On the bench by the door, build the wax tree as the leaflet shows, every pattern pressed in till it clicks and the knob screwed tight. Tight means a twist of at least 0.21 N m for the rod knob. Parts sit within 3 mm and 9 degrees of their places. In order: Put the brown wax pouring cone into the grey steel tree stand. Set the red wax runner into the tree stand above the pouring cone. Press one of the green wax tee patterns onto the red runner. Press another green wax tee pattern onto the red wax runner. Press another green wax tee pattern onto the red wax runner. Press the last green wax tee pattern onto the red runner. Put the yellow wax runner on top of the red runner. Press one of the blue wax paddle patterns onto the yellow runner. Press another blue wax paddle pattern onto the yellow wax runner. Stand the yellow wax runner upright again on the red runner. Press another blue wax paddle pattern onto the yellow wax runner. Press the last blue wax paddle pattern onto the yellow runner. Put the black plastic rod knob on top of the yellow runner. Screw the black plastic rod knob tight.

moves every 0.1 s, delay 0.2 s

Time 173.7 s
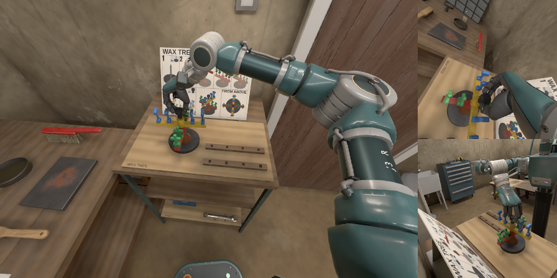C548 R477584362500600500408500540023t515527624i524564625m506566624r490540564l479539557e574548319

R499499499500541500500
R499499499500549499500t502515496r500500497l500500498
R500499499500553500500
R499499499500556500500t503515496r500501497l500500498
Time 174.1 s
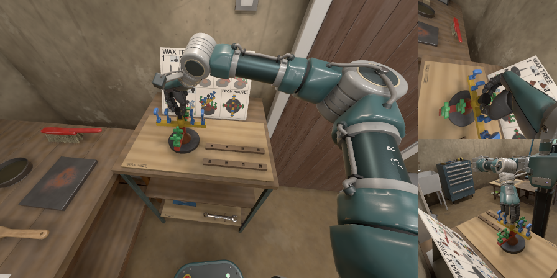C548 R477584362500600500435500576022t514527624i524563625m507565625r490540561l479540554e573543319

R500499498500558500500
R499499498500559499500e449487506
R499499498500560499500r500501499l500501499
R499499497500552499500t501509498i499496499m500496499e450488500
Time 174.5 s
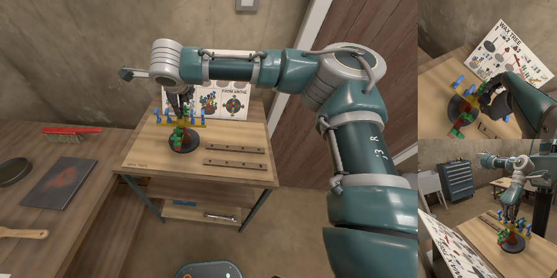C548 R477584362499600500507500600022t515527624i524564625m507565625r490541558l479540552e561537321

R499499497500537500500t500501500i500499500m500499500r500500501l500500501e464486497
R500498497500512500500t500499500i500501500m500501500r500499501l500499501e486485496
R500499498500482500500t500498500i500501500m500501500
R500500498499458500500t500498500i500502500m500502500
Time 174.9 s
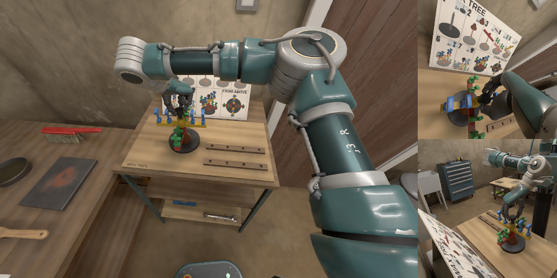C548 R478584362500600501564499577024t515527624i525565626m507566625r490541558l478540552e543531321

R500500499499445500500t500497500i500502500
R499500499500442500500i500502499m500503499
R499500500500441500500m500502499
R499500500500442501500i499503500r500500502l501500502e544520494
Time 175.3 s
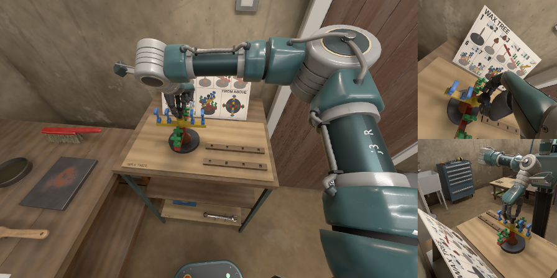C548 R477584362500600500512500599029t515524624i525568626m507569626r490540558l478540552e554531321

R499500499500445501500m500501500r500498503l501499504
R498499499501448501500r500500505l500500503
R498500499500452501500m500500501r500500504l500500502
R498500500500458501500t500503500i500496500m500498501r500501505l500500504
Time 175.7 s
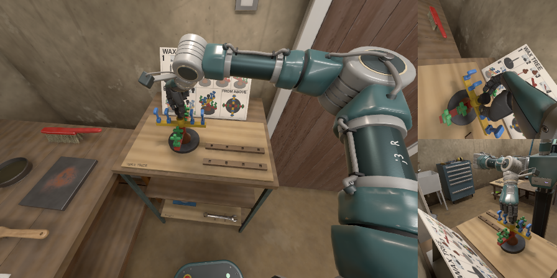C548 R477584362501600500439501579032t515523624i524571625m507571625r490539561l479539555e571537319

R499499500500473501500t500505500i500494500m500496500
R499499499m500495500
R499499498500505501500t500499500i500494500m500495500e501494499
R499500499500518500500i500494500m500495500
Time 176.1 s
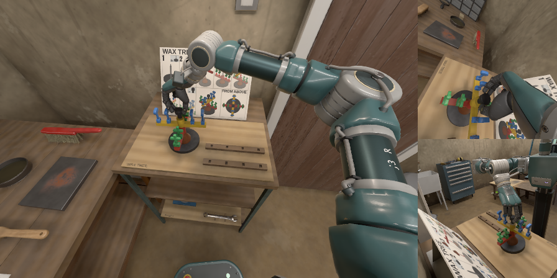C548 R477584362500600501409500541027t515525624i524566626m507568625r490540566l479539559e573545319

R499500499500533500500t500501500i500499500m500499500
R500500498500543500500t501509498i499497498m499497498r500500499l500500499e493487500
R500500499500550500500t501516497i498494498m499494497r500500497l501500497
R500500499500554500500t501517495i498491497m499490496
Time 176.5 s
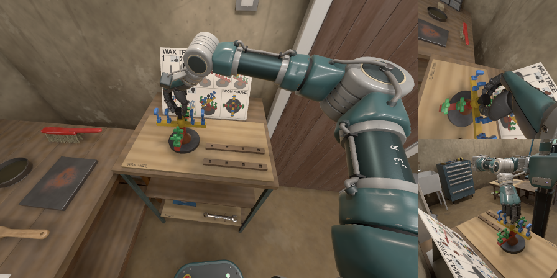C548 R477584362500600500426500567025t515525624i524563626m507566626r490540566l479539560e574541318

R500499499500557500500t501515496r500500497l501501497
R500499499500558500500t501515496i499490497r500500497l501500497e454483506
R500499498500559499500l500500498
R500499498500559499500r500500498l500500498
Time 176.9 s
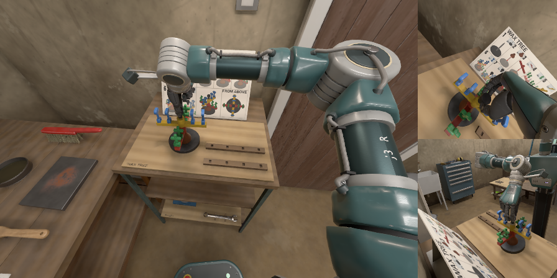C548 R477584362499600500491500600021t515528624i524564625m506565625r490540563l479540556e565535320

R500499497500549499500t500507499i499496499m500496499l500501500e453500503
R500499497500533499500t499500500i499500500m500501500r500500501l500500501e468495499
R500499497500505499500t500499500i499501500m500501500e492487496
R500499498500476500500t500498500i499502500m500501500
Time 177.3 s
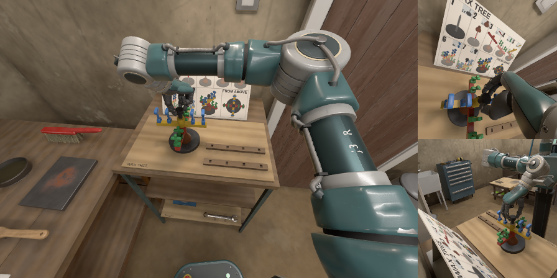C548 R478584362500600501560500580022t515528624i525564626m506566626r491540560l479540554e546532322

R501499498499454500500t500498500i500502500m500502500
R501500499499444500500t500497500i500502500m500503500
R499500499500441500500i500502499
R498500499500440501500
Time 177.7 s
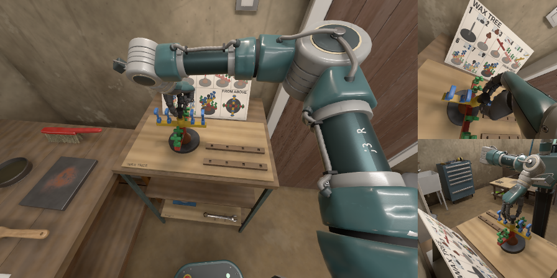C548 R478584362501600500528500596027t515525624i524568626m506568626r491540562l479539555e550529321

R498500499500442501500i500502500r500500501e543520494
R499500500500445501500i500502500r500500502l500500502
R498499499501449501500t500499500
R498499499500453501500r500500502l500499502
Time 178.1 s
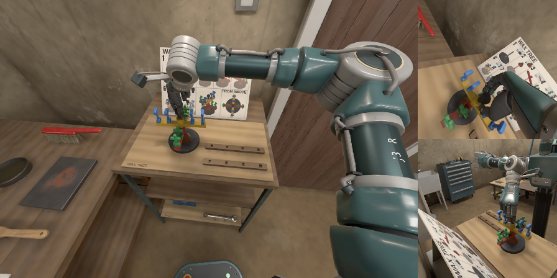C548 R477584362501600500451501587031t515524624i524570625m506570626r491540562l479539555e568536319

R498499499500461502500t500505500i500495500m501495499r499500503l500500503
R499499500500476502500t500505500i500496500m501494499
R500500499500489501500t500505500i500495500
Rt500499500i500495500m500495500
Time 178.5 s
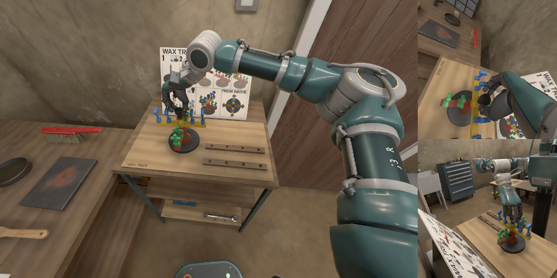C548 R477584362500600500410500544028t515525624i524568625m506568625r490540566l478539559e574544319

Rm499500500
Rt500502500i499500500m500499500
Rt500511498i499498499m500497499r500500498l501500499
Rt501516496i499496498m500495498r500500497l501500497
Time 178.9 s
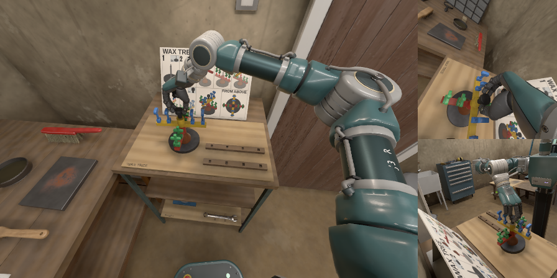C548 R477584362500600500408499539025t515524625i524564626m506565625r490540566l478539560e574546319

Rt501514497m500494498
Ri499494499m499493498r500500497l501500497
R498500499r500500497
Rl500500498
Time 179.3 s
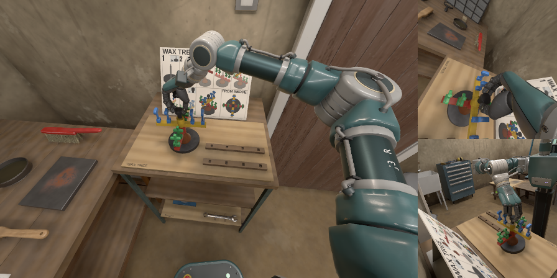C548 R477584362500600500408500539022t515528624i524564625m507565625r490540564l479539557e574546319

Rr500500497l500500498
Rt501514496l500500498
Rt501516495i499494498m500493497r500501497l500501498
Rt501518494i499492497m500491496l500501498
R499501499500507500500t501518495r500501498e501494499
R499501499501516499500t500514497i499495499m500494498r500501498l500501498
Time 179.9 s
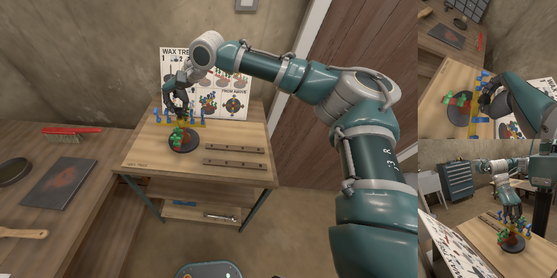C548 R477584362500600500408500539022t515527624i523564625m506565625r490540559l478540553e574546319

R500501499501529499500t500515496
R500501499500539499500t501514497r500501499l500501499
R500501499500547500500t501514496i499494498m500493497r500502499e486485502
R500501499500552500500t501516496i499493498m500491497
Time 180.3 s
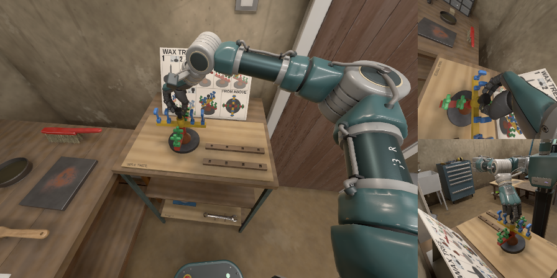C548 R477584362500600501418500557022t515527624i523564625m506565625r490541557l478541551e574542319

R500501499500555500500t501517495i499492497
R500501499500558499500e456482506
R500501498500559499500m500490496
R500500498500560499500
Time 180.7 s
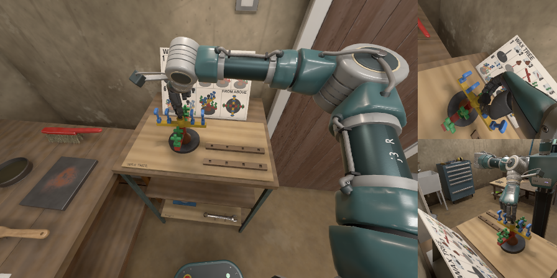C548 R477584362499600500473500596022t515528624i524564625m506565625r490543556l478542551e566536320

R500500498500555499500t501511497i499495499m499494498e449498503
R500500497500540499500t500503500i500499500m499499500
Rt500499500i500501500m500501500e481491497
R500500498500487500500t500498500i500501500m500501500e509488496
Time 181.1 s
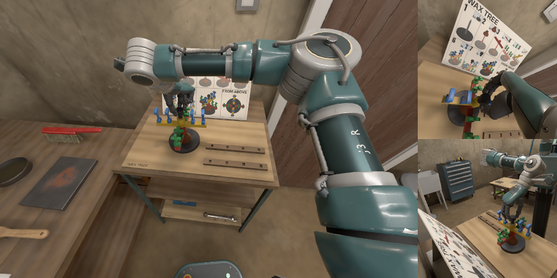C548 R478584363500600500551500586022t515528624i524564625m507565625r490543556l478542551e547532322

R500500498500461500500t500498500i499501500m500502500
R501500499500446500500t500497500i500502500m500502500
R500500499500442500500t500496500i500503500m500504500
R499499499500441500500i500503499
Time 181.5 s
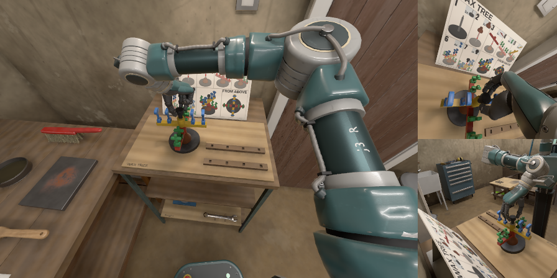C548 R478584362500600501545499590026t515526625i524567625m506567626r490543556l478542551e548528321

R498499499500441500500i500501500r500499501l500499501
R498499500500444501500i500501500r500499502
R498499500500448501500t500501500r500498506l501498505e525521497
R498499500500452501500r500499504l501499504
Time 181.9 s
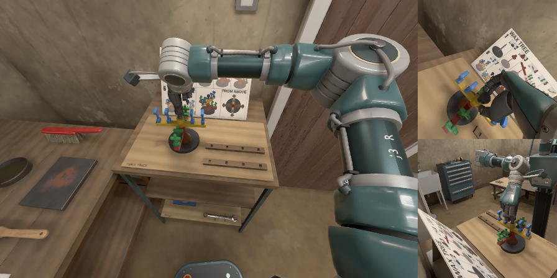C548 R478584362501600500467500594033t515522625i524570625m506571626r490543556l478542551e567534319

R498498499501456501500t500502500i500498500m500497500r500499508l501499507
R499499499500468501500t500505500i500495500m500494500
R499499499500484501500t500505500
R499500499500501501500t500505500i500495500m500494500
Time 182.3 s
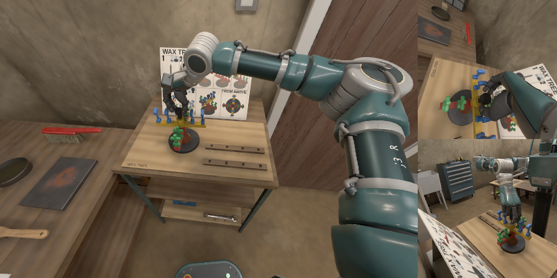C548 R477584362501600501415501553032t515523625i524570625m506571626r490541562l479540556e574543319

R499499499500514501500t499500500i500495500m500499500
R499500499500528500500i500495500e500482497
R499500499500539499500t501507498i499498499m500496498r500500499e494481499
R499500499500547499500t502513497i498497498m500492497r500500497l500500497
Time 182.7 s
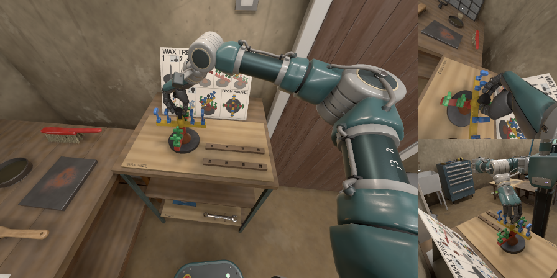C548 R477584362500600500412500548025t515526625i524565626m506566626r490540566l479539560e574544319

R500500499500552500500t502516496i498495498m500491497
R500499499501556500500t502517496i499492498m499490497r500500497l501500497
R500499499501558500500t501517495m499489496r500500497l501501498
R500499499500559500500i498491497l501501498e449487506
